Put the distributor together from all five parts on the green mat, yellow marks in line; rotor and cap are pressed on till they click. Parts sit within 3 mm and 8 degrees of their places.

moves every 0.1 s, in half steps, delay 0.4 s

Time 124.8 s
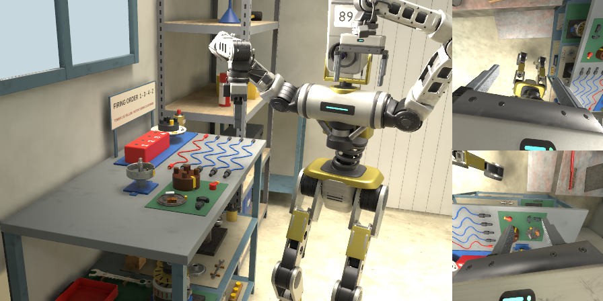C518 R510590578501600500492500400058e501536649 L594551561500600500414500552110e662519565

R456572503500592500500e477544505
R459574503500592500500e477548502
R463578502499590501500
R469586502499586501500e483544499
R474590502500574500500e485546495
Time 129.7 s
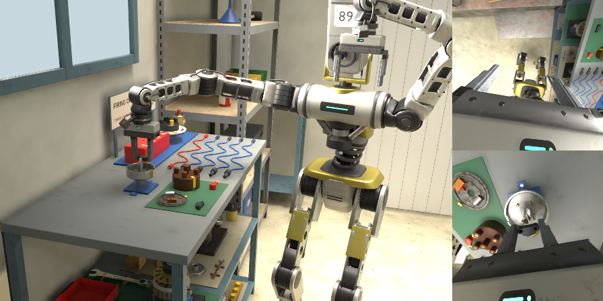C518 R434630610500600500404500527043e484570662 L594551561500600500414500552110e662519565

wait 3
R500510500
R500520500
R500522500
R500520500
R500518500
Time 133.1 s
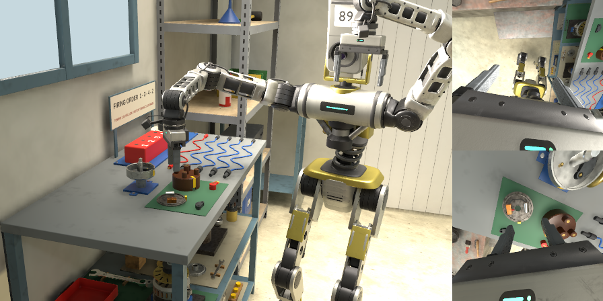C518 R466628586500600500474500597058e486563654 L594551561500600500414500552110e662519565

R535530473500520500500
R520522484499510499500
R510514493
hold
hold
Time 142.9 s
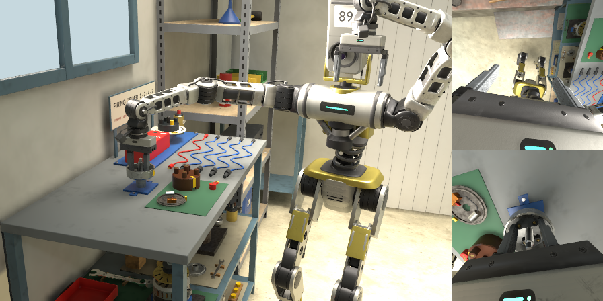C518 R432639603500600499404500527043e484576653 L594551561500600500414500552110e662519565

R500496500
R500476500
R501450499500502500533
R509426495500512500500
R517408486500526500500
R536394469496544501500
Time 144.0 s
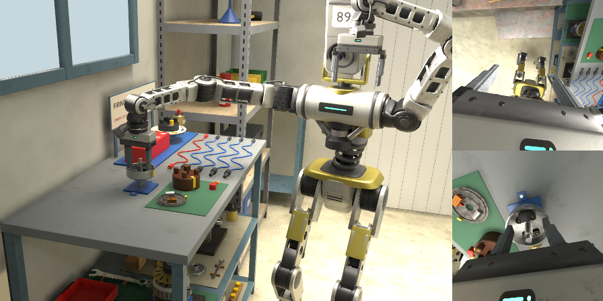C518 R432634604500600503405499533059e484573653 L593551561500600500414500552110e662519566

hold
R501482501496498496519
R500460500492500494500
R510446490492502497500
R525454480497508500500
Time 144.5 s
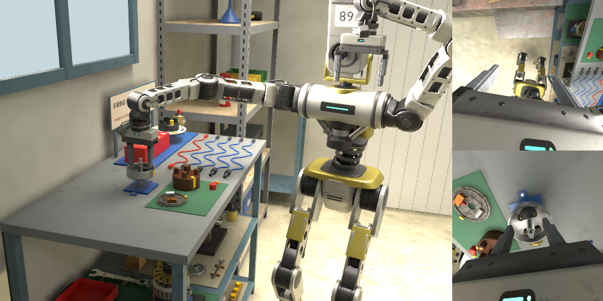C518 R434632604499600504406497533059e484573653 L595551561499600500414500552110e662519565

R545476463500532500500
R563498450501556499504
R570514443501572499500
R570524443501580499500
R567534448501580499500
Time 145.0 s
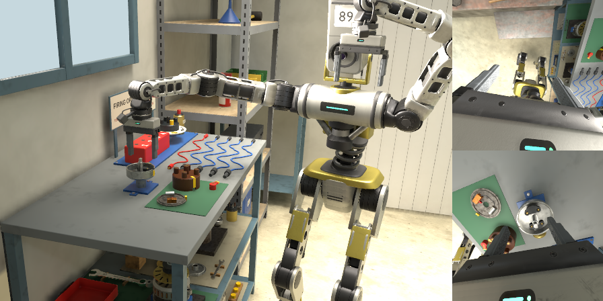C518 R437622601501600499407501538078e485570655 L594551561500600500414500552110e662519565

R560542452500576500500e503500480
R549548459500564500500
R539550469500552500500
R526546481500534500500
R513536491499518499500
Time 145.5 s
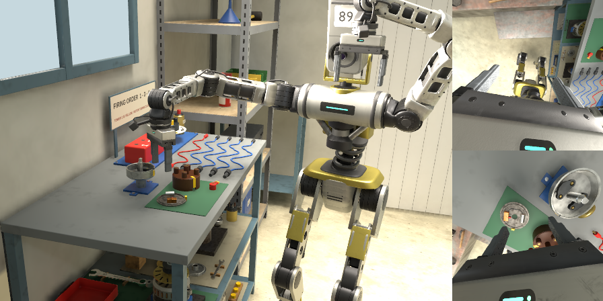C518 R455628587501600500451500587082e485569652 L594551561500600500414500552110e662519565

R504522496
R503510497
R501502499
hold
hold
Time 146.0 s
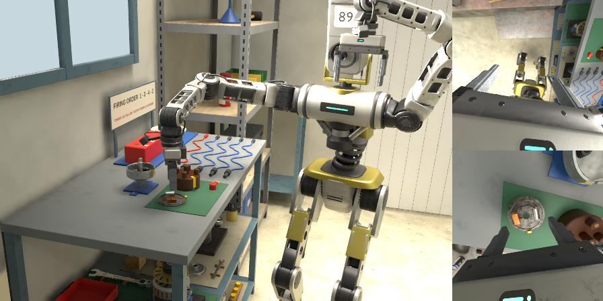C518 R463639581501600500483501599082e485571648 L594551561500600500414500552110e662519565

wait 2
R496522498501502501500
R492544497501504504500
R494550497
R499538499
R501520501
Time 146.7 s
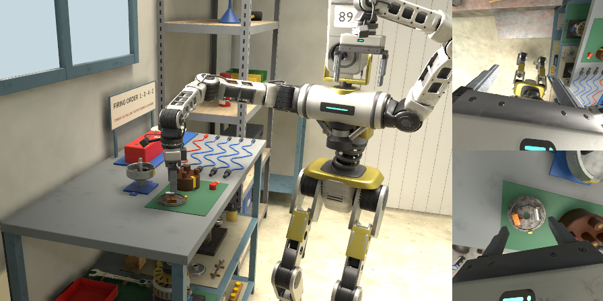C518 R463640580501600499483501599082e485572648 L594551561500600500414500552110e662519565

hold
R499500501
R499500501500500500475
hold
R500500500
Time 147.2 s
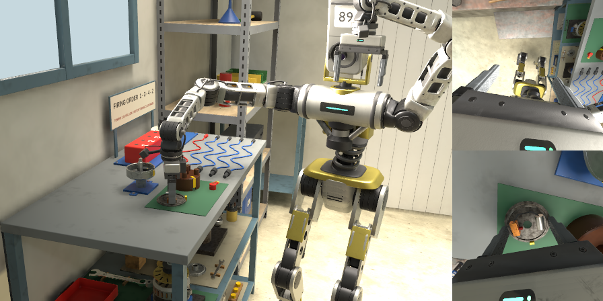C518 R462650580500600500484500599082e485576646 L594551561500600500414500552110e662519565

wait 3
R500472500
R497442503500502500500
R488412511500510500500
R477400522500520500500
R458402537500528500500
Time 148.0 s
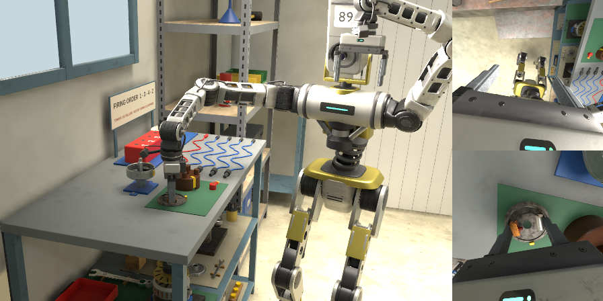C518 R462650580500600500484500599065e485576646 L594551561500600500414500552110e662519565

R443418553500532500500e501468527
R427438568500534500500
R417456575500534500500
R420476572500528500500 L500500500
R433490563500522500500
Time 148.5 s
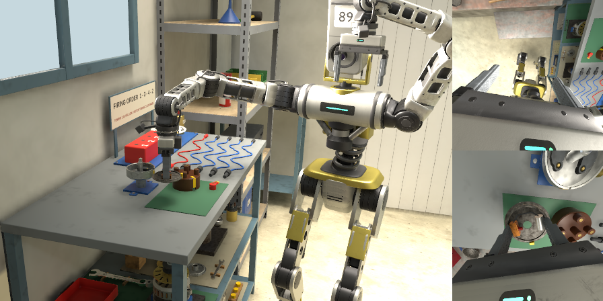C518 R457629585500600500497500600065e485569651 L594551561500600500414500552110e662519565

R453504544501514501500
R471512527501508501500
R484512512
R494508505
R500504500
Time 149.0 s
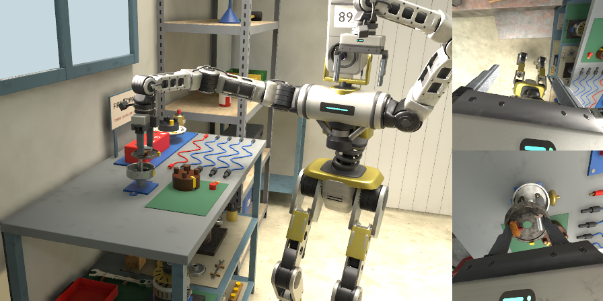C518 R437619603500600500524500597065e485566657 L594551561500600500414500552110e662519565

hold
hold
hold
R500498500
hold
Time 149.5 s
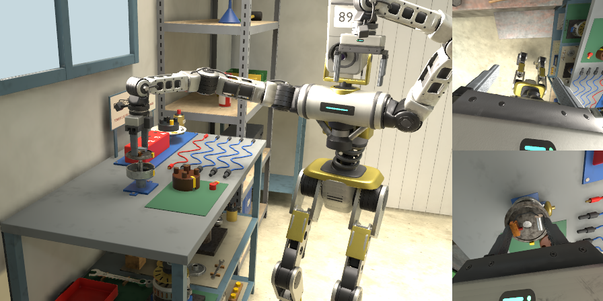C518 R433621607500600500528500596065e485568657 L594551561500600500414500552110e662519565

hold
R501518499
R501538499
R500544500
R500538500
R500528500
R500518500
R500508500
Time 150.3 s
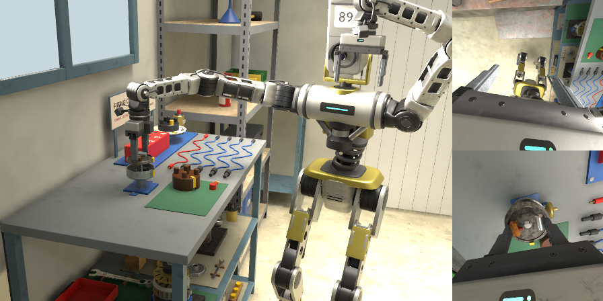C518 R433626607500600500528500596065e485569657 L594551561500600500414500552110e662519565

hold
hold
R500502500500500500510
hold
hold
hold
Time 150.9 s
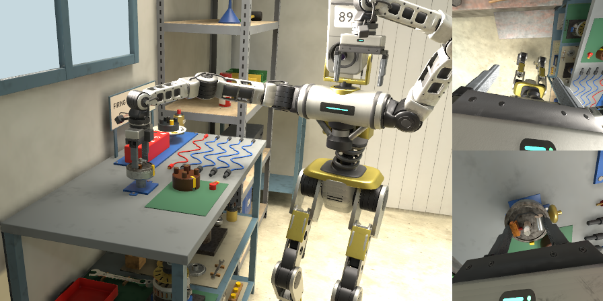C518 R433632607500600500528500596065e484572657 L594551561500600500414500552110e662519565

R501488501
R501468501
R516460499500496500500
R541466500500490500500
R573480502500474500469
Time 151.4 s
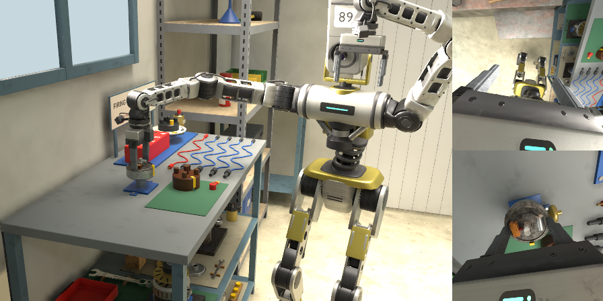C518 R433632606500600500528500596075e484572657 L594551561500600500414500552110e662519565

R603492502501450499500
R622500501501432499500e505504564
R629504500499424499500e507504557
R630508502500422497500
R629510503501420499500
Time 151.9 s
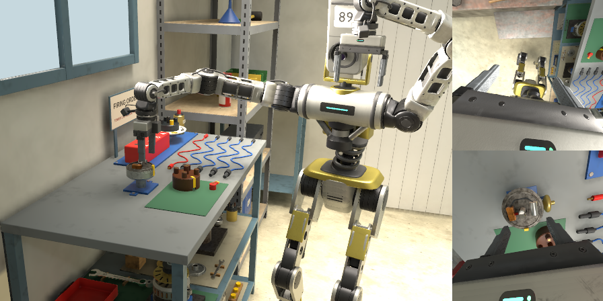C518 R441625607499600500519500598067e485569665 L594551561500600500414500552110e662519565

R620518503501424499500
R608530501500432497500
R585544500500446497500
R558552501500462497500
R535552500500476497500
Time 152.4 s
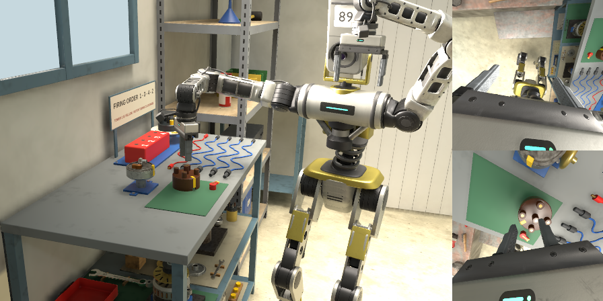C518 R474626607499600500453499588044e486571678 L594551561500600500414500552110e662519565

R517544501500486500500
R507532502500494500500
R503518500
R501508499
hold
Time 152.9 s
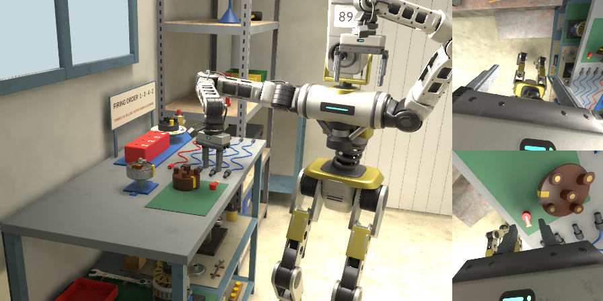C518 R494637607500600500420500560044e486574679 L594551561500600500414500552110e662519565

hold
hold
hold
hold
R497516500
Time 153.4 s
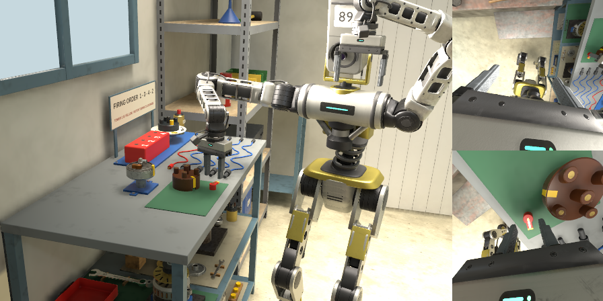C518 R495641607500600500419500558044e485575678 L594551561500600500414500552110e662519565

R494532500e499500493
R497540500
R499538499
R500532500
R500522500
R500512500
hold
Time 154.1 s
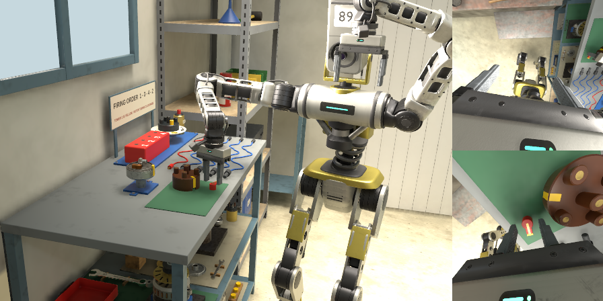C518 R495648607500600500419500558044e485575677 L594551561500600500414500552110e662519565

hold
R500498500500500500470
hold
R500500500
hold
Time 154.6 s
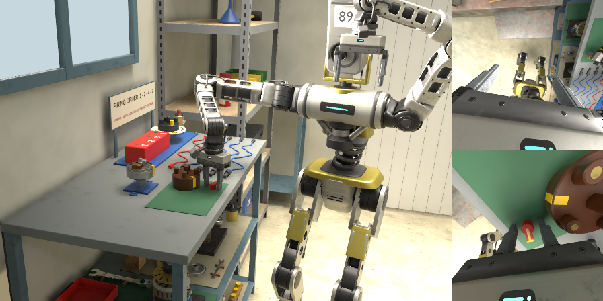C518 R494652607500600500419500558044e485576676 L594551561500600500414500552110e662519565

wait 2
R499474501
R496446501500504500500
R487424498500514500500
R473416498500524500500
R455418498500538500500
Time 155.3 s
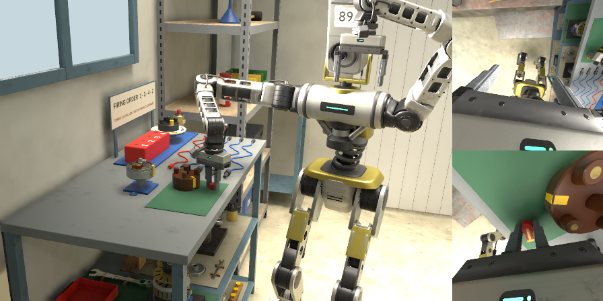C518 R494652607500600500419500558023e485576676 L594551561500600500414500552110e662519565

R436430499500552500500e504480504
R417444499500562500500
R400454498500566500500
R385468498501570501500
R378478499501572501500
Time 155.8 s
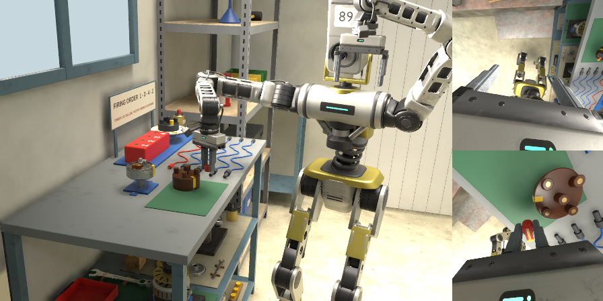C518 R489633607500600500430500571023e486574679 L594551561500600500414500552110e662519565

R377488497501570501500
R380494497500564503500
R394500498500550503500
R411502498500536503500
R434508499500520503500
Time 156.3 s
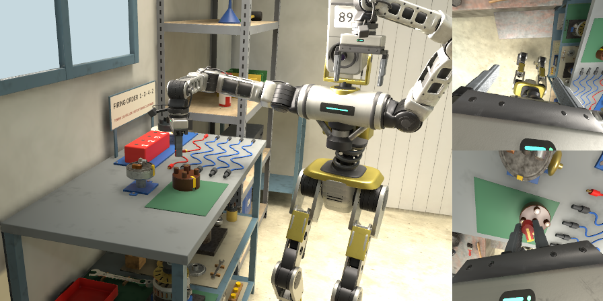C518 R462622607501600500484500599023e486569675 L594551561500600500414500552110e662520566

R456512497501510501500
R476510498
R490506498
R497502500499500501500
hold
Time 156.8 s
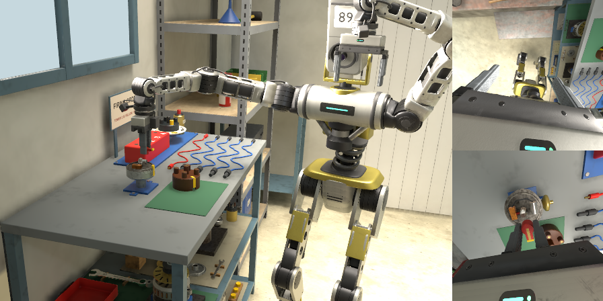C518 R436621607500600500526500597023e485568660 L594551561500600500414500552110e662520566

hold
hold
hold
R500512500
R500522500
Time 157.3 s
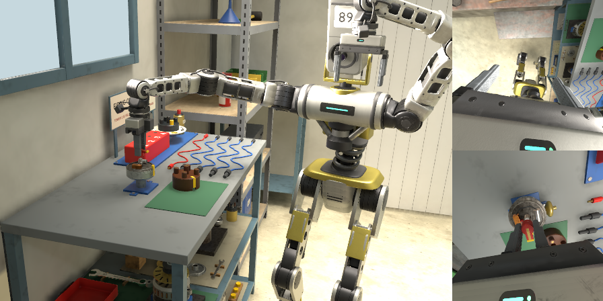C518 R433623606500600500527500596023e485569657 L594551561500600500414500552110e662520566

R500526500
R500520500
R500514500
hold
hold
R500502500500500500510
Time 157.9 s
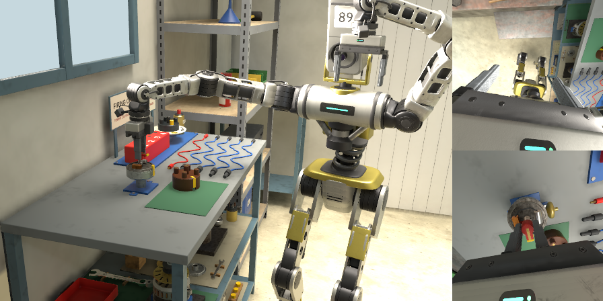C518 R433626606500600500527500596023e484570657 L594551561500600500414500552110e662520566

R500502500500500500509
hold
hold
R500486500
R500466500e502482496
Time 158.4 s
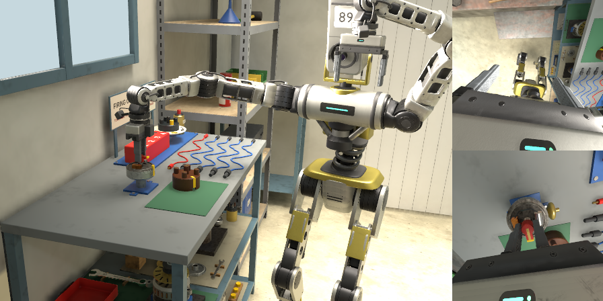C518 R433628606500600500527500596033e484571657 L594551561500600500414500552110e662520566

R500460500e503478494
R500474500
hold
hold
R500500500500500500477
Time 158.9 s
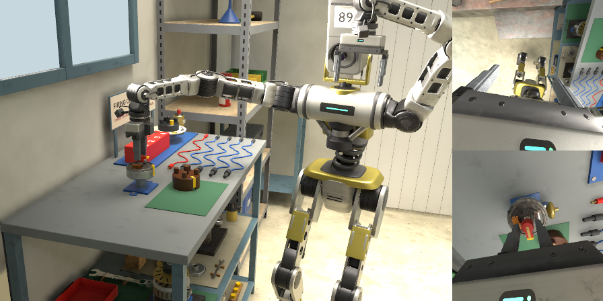C518 R433625606500600500527500596032e485570657 L594551561500600500414500552110e662519566

hold
hold
hold
R500502500
R500514500
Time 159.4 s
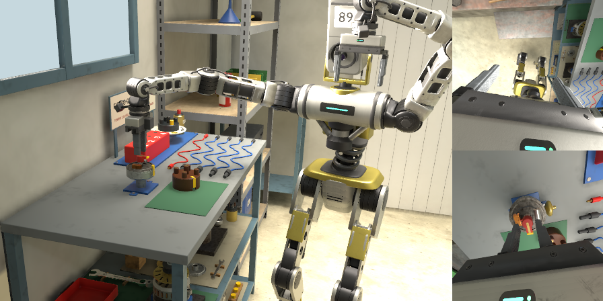C518 R433622606500600500527500596023e485568657 L594551561500600500414500552110e662520566

R500530500
R500536500
R499540501
R499542501
hold
hold
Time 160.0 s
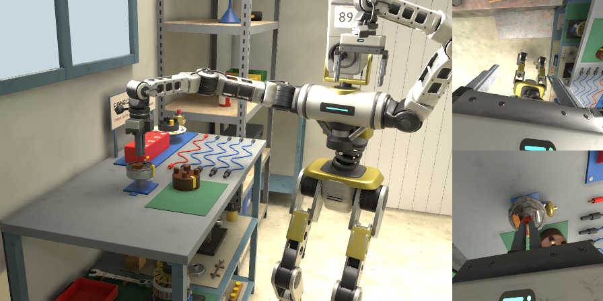C518 R433624606500600500527500596008e485569657 L594551561500600500414500552110e662519566

hold
R506508503
R518480505503502497500
R555476509500516497500
R590484514499536499528
R608506519500554500500
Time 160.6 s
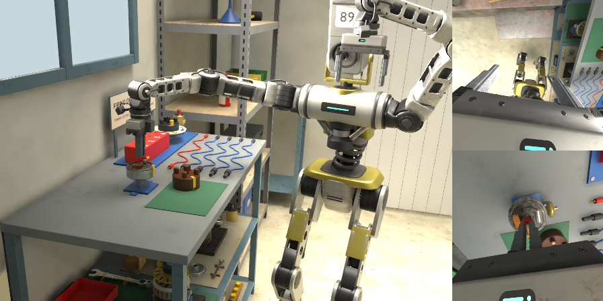C518 R433624606498600499527501596008e485569657 L595551561499600500414499552110e662519565

R611518519500564500500
R606522516499558499500
R590524514499548499500
R565524511500532497500
R539522507500518497500
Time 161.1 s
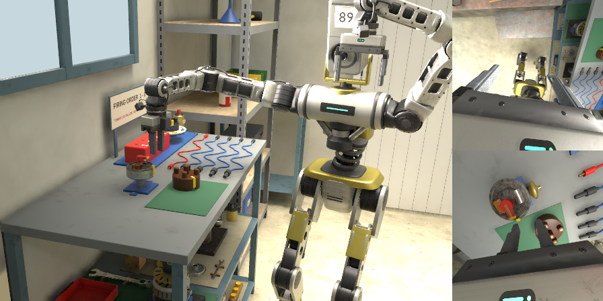C518 R450622609499600500549500587036e485569672 L594550561500600500414500552110e662520566

R520516503
R508510500
R503504500
hold
hold
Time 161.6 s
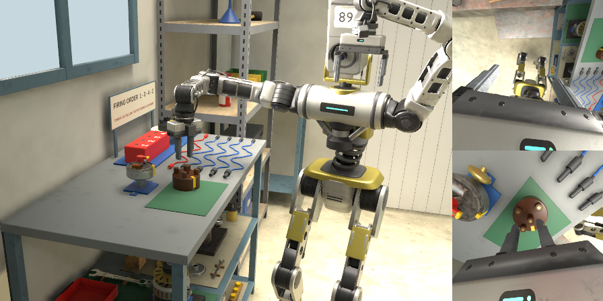C518 R470628612500600500577500564036e487574683 L594551561500600500414500552110e662520566

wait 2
R500518500
R501536499
R501546499e499500496
R501546499
R500536500
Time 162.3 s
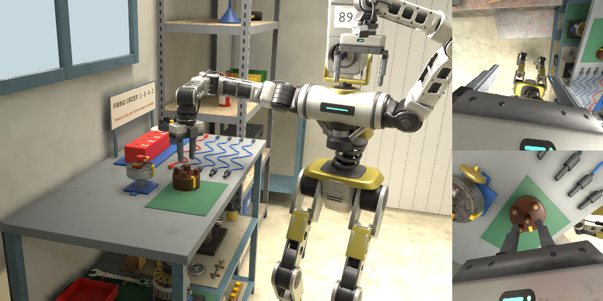C518 R471629613500600500577500563036e487574683 L594551561500600500414500552110e662520566

R501526501
R500512500
hold
hold
R500500500500500500474
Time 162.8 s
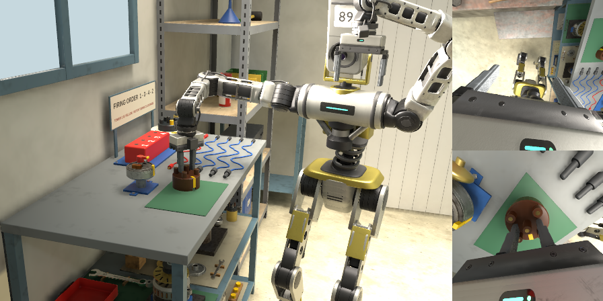C518 R471639612500600500577500563036e486575682 L594551561500600500414500552110e662519565

hold
hold
hold
hold
hold
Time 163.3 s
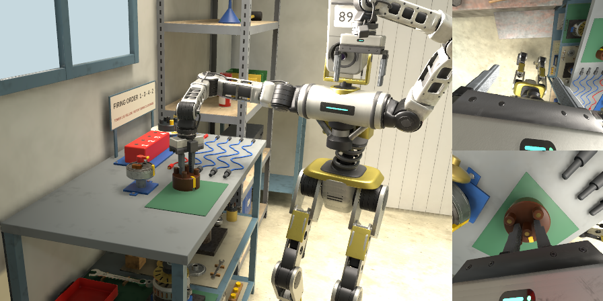C518 R471641612500600500577500563017e486575682 L594551561500600500414500552110e662519565

R499476501
R497448500500498500500
R492418497500488500500
R483402497501478501500
R470400495500468500500
R458412493500464500500
R441432490500464500500
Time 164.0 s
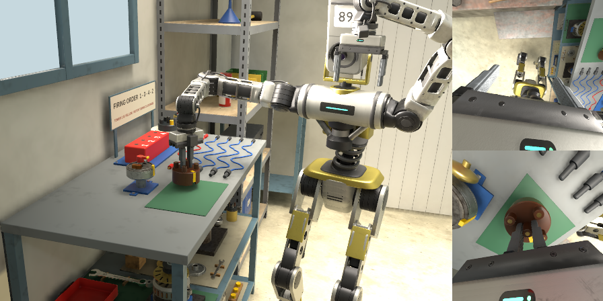C518 R471634613500600500577500564017e487575683 L594551561500600500414500552110e662519565

R427448486501464501500
R411468484501462501500
R401482485499462501500
R406494487499468501500
R420500487500478503500
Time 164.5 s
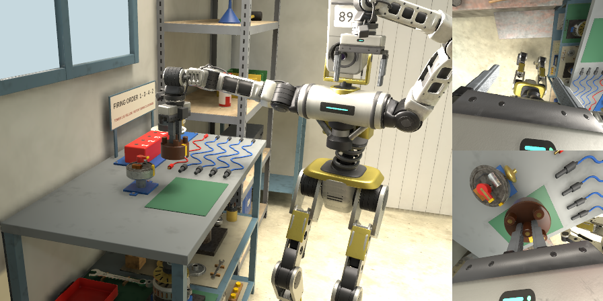C518 R460611611501600500554500584017e486569678 L594551561500600500414500552110e662519565

R442506488500486503500
R462510492
R479510498501498501500
R490506501
R497502500
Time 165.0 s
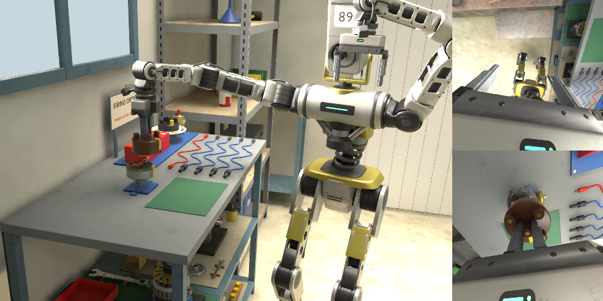C518 R437608607501600500529500596017e485564661 L594551561500600500414500552110e662519565

hold
hold
hold
hold
R500520500
R500542500
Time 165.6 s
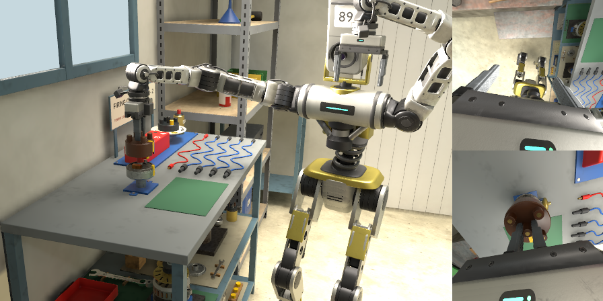C518 R433610606500600500527500596017e486565655 L594551561500600500414500552110e662519565

R500548500
R500540500
R501528499
R500520500
R500510500
hold
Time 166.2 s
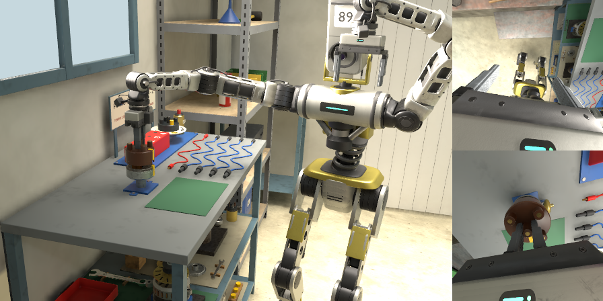C518 R433618606500600501528499596017e485568656 L594551561500600500414500552110e662519565

R500504500500498500500
hold
hold
R500512500
R500522500
